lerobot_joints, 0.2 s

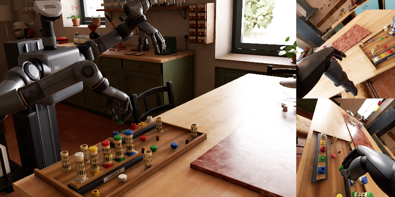R joints 24 75 -10 126 80 -72 12, 533 -246 142, 0 0 -100, 82 57 0, 12, tips 16 33 123, 25 62 124, 6 61 125, -13 42 57. L joints 90 85 -51 105 -84 83 -150, 504 161 334, 0 0 -100, -97 26 0, 96, tips 17 13 122, 29 -106 123, 6 -107 125, -18 -107 121. Torso joints 655. Camera 1048 -1196 549, -37 88 -30, 93 37 -4
{"right_j1.pos": 24.4, "right_j2.pos": 75.0, "right_j3.pos": -10.5, "right_j4.pos": 125.7, "right_j5.pos": 80.1, "right_j6.pos": -71.7, "right_j7.pos": 12.0, "right_grip.pos": 12, "right_thumb_x.pos": 16.5, "right_thumb_y.pos": 32.6, "right_thumb_z.pos": 123.2, "right_index_x.pos": 24.8, "right_index_y.pos": 61.6, "right_index_z.pos": 124.3, "right_middle_x.pos": 5.6, "right_middle_y.pos": 60.6, "right_middle_z.pos": 124.7, "right_ring_x.pos": -13.5, "right_ring_y.pos": 42.0, "right_ring_z.pos": 56.7, "left_j1.pos": 90.1, "left_j2.pos": 84.6, "left_j3.pos": -51.4, "left_j4.pos": 104.6, "left_j5.pos": -84.1, "left_j6.pos": 83.4, "left_j7.pos": -149.7, "left_grip.pos": 100, "left_thumb_x.pos": 16.9, "left_thumb_y.pos": 12.6, "left_thumb_z.pos": 122.0, "left_index_x.pos": 29.1, "left_index_y.pos": -106.0, "left_index_z.pos": 123.5, "left_middle_x.pos": 5.6, "left_middle_y.pos": -106.9, "left_middle_z.pos": 124.6, "left_ring_x.pos": -18.0, "left_ring_y.pos": -107.0, "left_ring_z.pos": 121.0, "t1.pos": 654.7}

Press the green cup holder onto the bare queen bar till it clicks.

{"right_j1.pos": 25.8, "right_j2.pos": 72.2, "right_j3.pos": -16.7, "right_j4.pos": 130.8, "right_j5.pos": 72.7, "right_j6.pos": -70.6, "right_j7.pos": 19.3, "right_grip.pos": 0, "right_thumb_x.pos": 17.4, "right_thumb_y.pos": 39.4, "right_thumb_z.pos": 121.3, "right_index_x.pos": 24.8, "right_index_y.pos": 57.7, "right_index_z.pos": 123.3, "right_middle_x.pos": 5.6, "right_middle_y.pos": 56.8, "right_middle_z.pos": 122.4, "right_ring_x.pos": -13.4, "right_ring_y.pos": 42.1, "right_ring_z.pos": 56.6, "left_j1.pos": 90.1, "left_j2.pos": 84.6, "left_j3.pos": -51.4, "left_j4.pos": 104.6, "left_j5.pos": -84.0, "left_j6.pos": 83.3, "left_j7.pos": -149.7, "left_grip.pos": 100, "left_thumb_x.pos": 16.8, "left_thumb_y.pos": 12.6, "left_thumb_z.pos": 122.0, "left_index_x.pos": 29.1, "left_index_y.pos": -106.0, "left_index_z.pos": 123.5, "left_middle_x.pos": 5.6, "left_middle_y.pos": -106.9, "left_middle_z.pos": 124.6, "left_ring_x.pos": -18.0, "left_ring_y.pos": -107.0, "left_ring_z.pos": 121.0, "t1.pos": 654.7}
